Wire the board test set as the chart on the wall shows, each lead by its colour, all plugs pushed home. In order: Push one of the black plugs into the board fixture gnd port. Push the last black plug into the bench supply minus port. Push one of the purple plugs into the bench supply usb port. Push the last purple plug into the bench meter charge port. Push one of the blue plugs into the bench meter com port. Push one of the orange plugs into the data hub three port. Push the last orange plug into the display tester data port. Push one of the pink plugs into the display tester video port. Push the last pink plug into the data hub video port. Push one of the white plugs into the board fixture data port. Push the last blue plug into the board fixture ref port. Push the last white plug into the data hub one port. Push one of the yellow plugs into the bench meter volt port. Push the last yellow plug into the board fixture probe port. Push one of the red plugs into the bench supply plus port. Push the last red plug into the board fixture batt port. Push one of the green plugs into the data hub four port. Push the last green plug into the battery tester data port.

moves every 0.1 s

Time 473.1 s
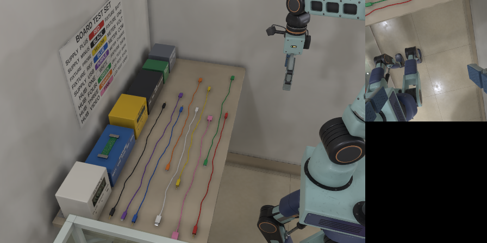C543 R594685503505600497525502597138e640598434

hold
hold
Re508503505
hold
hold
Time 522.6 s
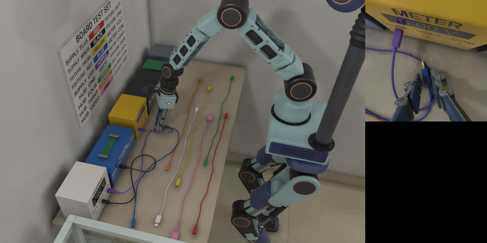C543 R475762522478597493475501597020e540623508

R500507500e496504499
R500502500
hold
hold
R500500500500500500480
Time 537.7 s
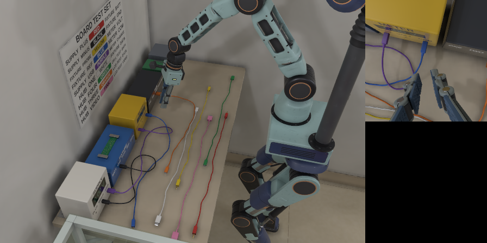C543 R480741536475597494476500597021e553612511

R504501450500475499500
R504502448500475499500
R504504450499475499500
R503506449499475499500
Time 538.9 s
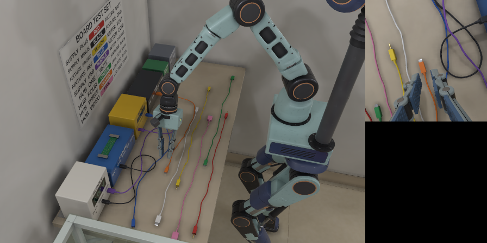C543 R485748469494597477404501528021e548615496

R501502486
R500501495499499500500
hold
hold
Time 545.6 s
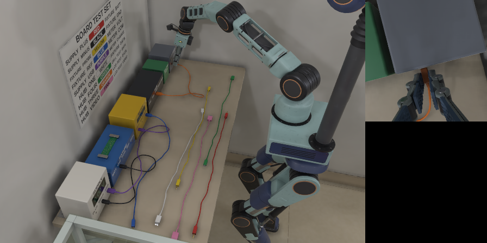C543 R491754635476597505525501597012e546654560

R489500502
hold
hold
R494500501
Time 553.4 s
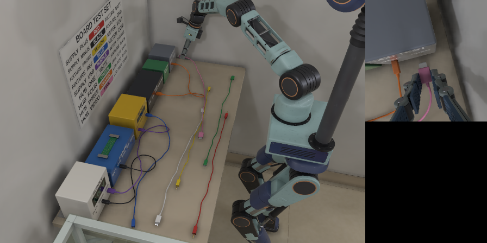C543 R500752647471596506524501597020e556655569

R487509502
R492502501
R497501500
hold
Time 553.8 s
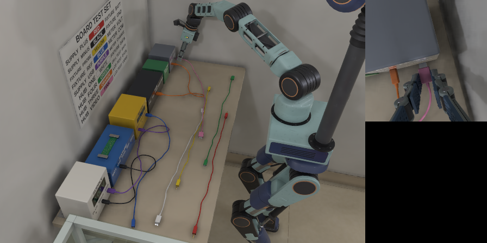C543 R497755648471596507524501597020e554659569

hold
hold
R497499500
R494499501
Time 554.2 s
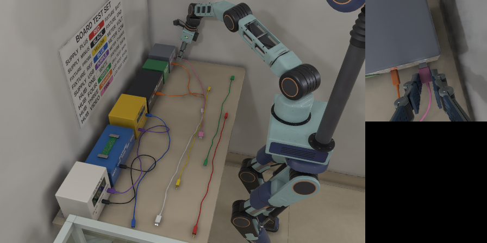C543 R496755648471596506524501597020e554659569

R493500502
R492500502
R492500502
R491500502
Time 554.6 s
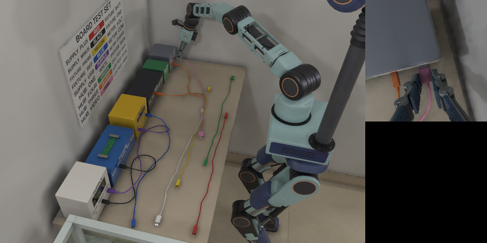C543 R495755648472596506524501597020e553662570

R491500502
R490500502
R489500502
hold
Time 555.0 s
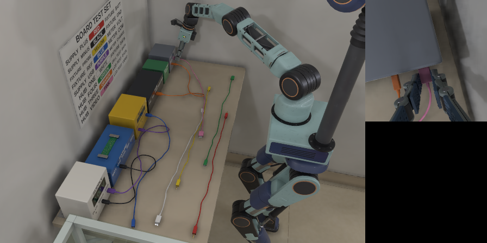C543 R494755649473596506524501597020e553664570

hold
hold
R495500501
R497500500501500502511
hold
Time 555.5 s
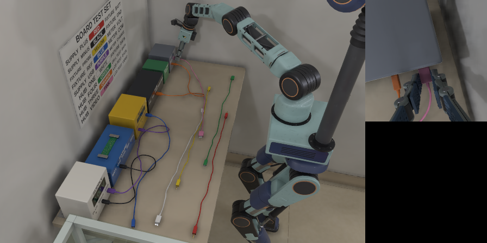C543 R494755649472596506524501597022e553663570

R498501500500500501500
hold
R501498500
R503487498
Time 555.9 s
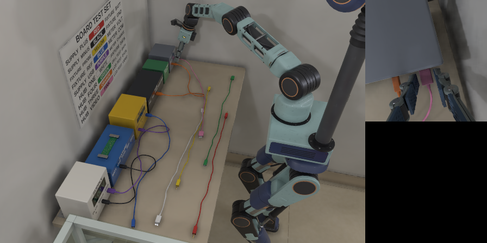C543 R493755649471596506524501597031e553663570

R505476494
R509472479500495499500
R512476463500490499497
R513483451500486499500
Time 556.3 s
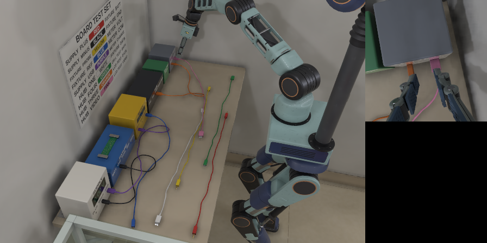C543 R496745642471595505519500598031e555645563

R513491445499484499500
R511497442498482498500
R511498443499481498500
R511499443499479498500
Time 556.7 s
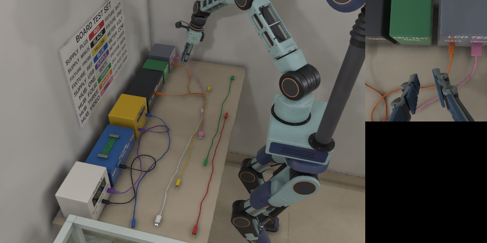C543 R502741615471596498491500600028e561628553

R511498444499479498500
R511499446499479498500
R510500445499478498500e507482481
R510501446499478499500e506484482
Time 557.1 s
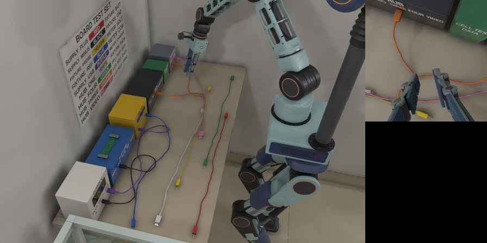C543 R507741591475596490460500592028e566618544

R509502446499478499500e507486483
R509503446499478498500
R509505446499478498500
R509506446500479499500
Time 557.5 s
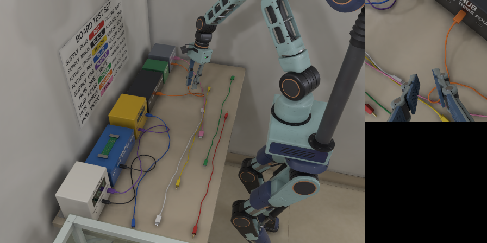C543 R511742567481597482432500574028e569612537

R508507446500479499500
R508507444500479499500
R509508444500481499500
R509507443500482500500
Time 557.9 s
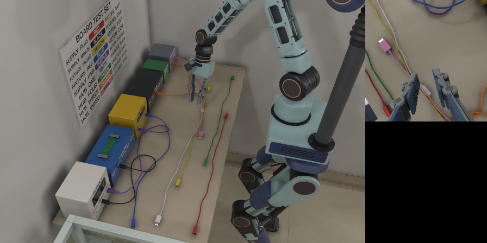C543 R516745543488597479413500550028e570608530

R509507444499483500500
R508506450499486499500
R507505457500488499500
R505504466500491500500
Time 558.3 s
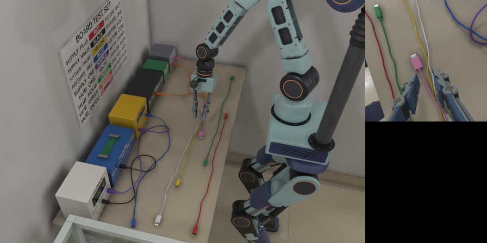C543 R519748524493597477405501532028e569606523

R504503475499495500500
R502502487499498500500
hold
hold
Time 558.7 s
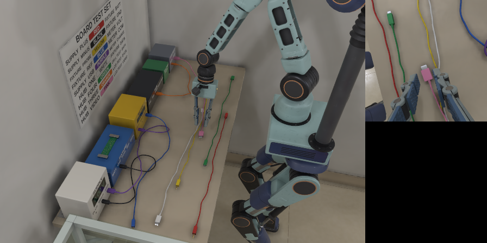C543 R521749515495597476403500525028e569605522

R500500500
R500502500500499500500
R501510501500497500500
R501519503500494500500
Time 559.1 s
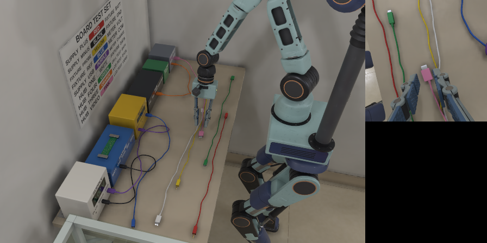C543 R521749515495597476403500523028e567606523

R500525504500493500500
R500526503500495500500
R500521501500497500500
R500514501
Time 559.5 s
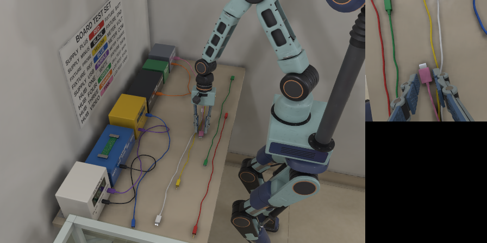C543 R521761516497597475401501515028e560613530

R500507500
hold
hold
R500501500500500500472
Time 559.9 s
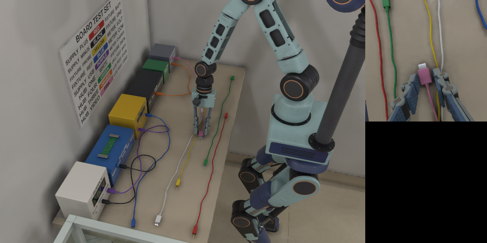C543 R521762516497597475401501515028e558614530

hold
hold
R501500500
hold
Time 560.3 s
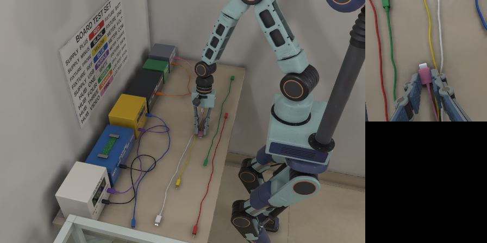C543 R521762516497597475401501515020e559614531

hold
hold
hold
R500488500500502500500
R499475502500505500500e517483484
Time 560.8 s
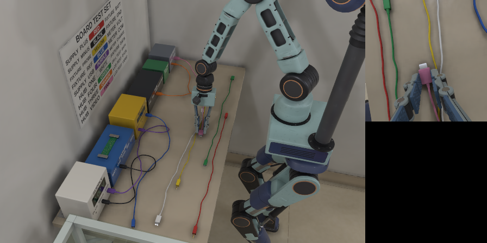C543 R521759516496597476401501517020e560613530

R496467511500511500500
R491468522499517500500
R487476533499522500500
R484485540499525500500
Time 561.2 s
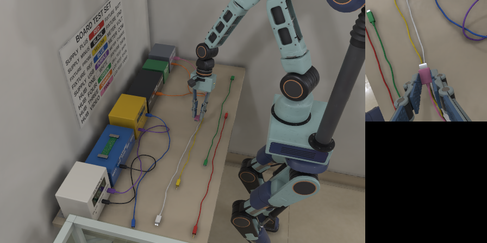C543 R517748525491597477408501539020e569606525

R483494540500525500500
R484497540500526500500
R485498539500527500500
R485498538500527501500
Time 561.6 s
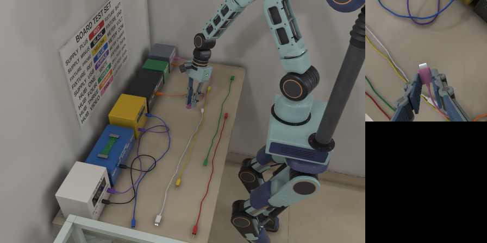C543 R509746544482597482433502575020e568608528

R484498537501527501500
R484498537501527500500
R484498537501526500500
R484498538500527501500
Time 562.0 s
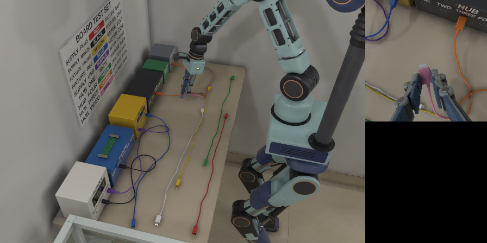C543 R503745558477597490463501593020e564610530

R483498538500527501500
R482497539501526500500
R481498541501525500500
R481500543501524501500
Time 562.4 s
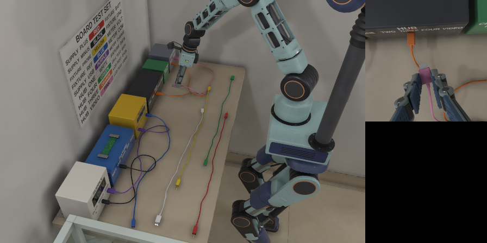C543 R495744575475597499503501600020e557615531

R480505543501519501500
R480511539501514500500e475525510
R483520526501508500500e478525510
R487525512e485521510
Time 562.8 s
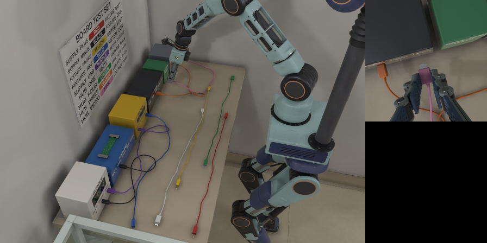C543 R487749591476597505525501597020e547625535

R489518505e490514507
R489509503e492509503
R492502501
hold
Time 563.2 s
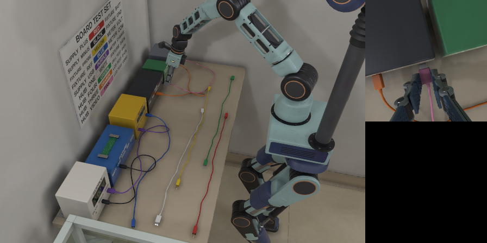C543 R482754593475597506525501597020e544630537

hold
hold
hold
R497500500
R494500501
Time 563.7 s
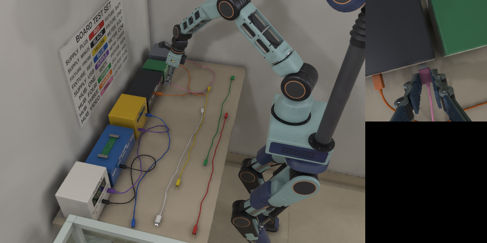C543 R482754593475597506525501597020e544630537

R493500502
R493500502
R492500502
R492501502
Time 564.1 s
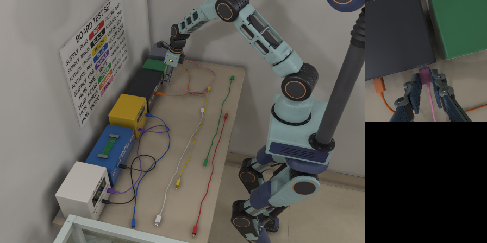C543 R481754593476597505525501597020e542632537

R492501502
R491501502
R490501502
hold
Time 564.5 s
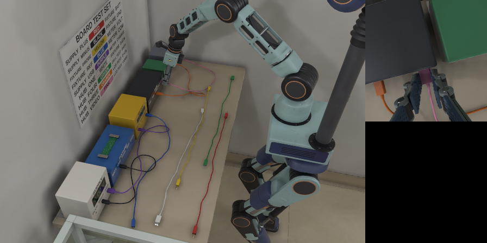C543 R480754594477597505525501597020e541633537

hold
R496501501
R498501500500500502511
hold
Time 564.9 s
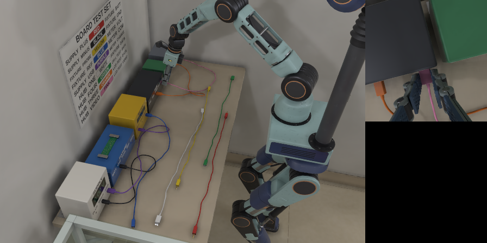C543 R479754593475597505525501597023e542632537

hold
R501500500
R501498500
R503488499
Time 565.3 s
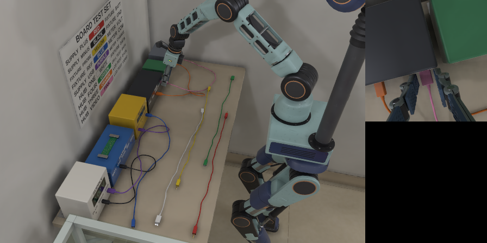C543 R479754593475597505525501597031e542632538

R507478497500501500500
R515473489500508500500
R522475482500516499490
R527483476500521499500
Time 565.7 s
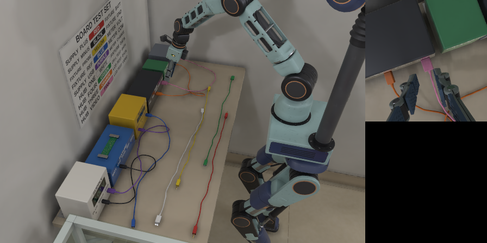C543 R484745590475597507533501594031e547622530

R528491474500524499500
R528497474500526499500
R526499474499527499500
R525501475499528499500
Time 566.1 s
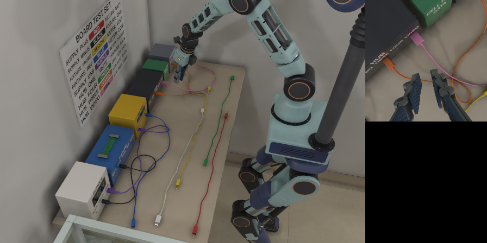C543 R498741578481597517568501573021e551614515

R525503476499527499500
R524505476500527499500
R524506476500527499500
R524508476499527499500
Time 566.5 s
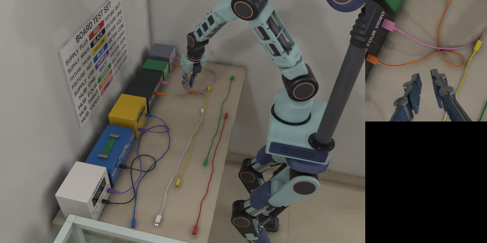C543 R508743568490597523592501539021e551612501

R525510476499526499500e493507467
R525510476499524499500
R524510476500521499500
R521509480500517499500
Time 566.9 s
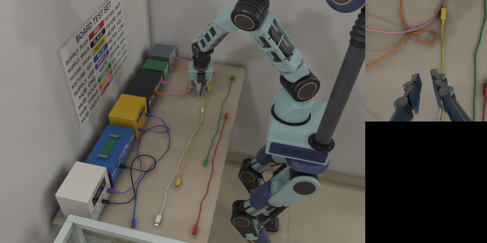C543 R518746559498597524600500507021e549614488

R516508484499512499500
R510505491499507499500
hold
hold
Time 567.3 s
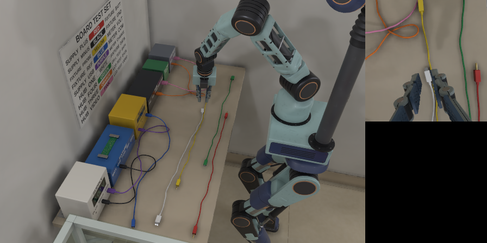C543 R524749553502597524600500492021e549615484

hold
R500510497500499500500
R499521494500498500500
R499527494
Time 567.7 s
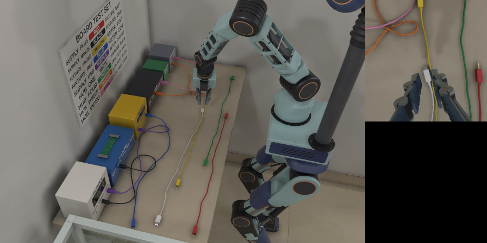C543 R524752552502597523600499493021e547617485

R499527495500499500500
R499522497
R500515499
R500507499
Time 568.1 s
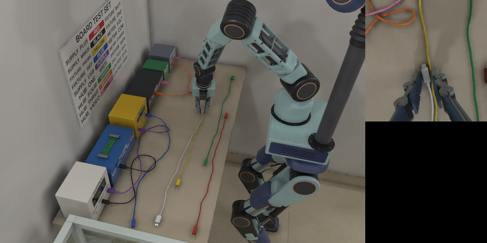C543 R524763551503597524600499494021e541621489

hold
hold
hold
R500500500500500500479
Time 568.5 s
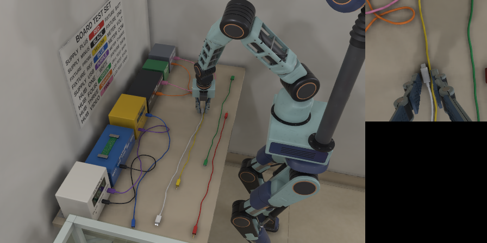C543 R524763550502597524600499494021e541621490

hold
hold
hold
hold
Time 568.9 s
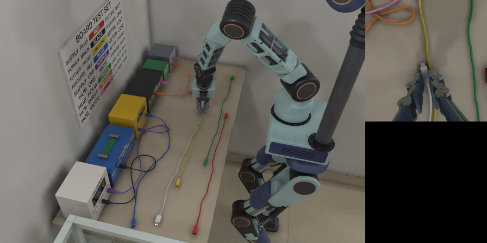C543 R524763550502597524600499494012e541621490

hold
R498486501
R496473501
R496468501
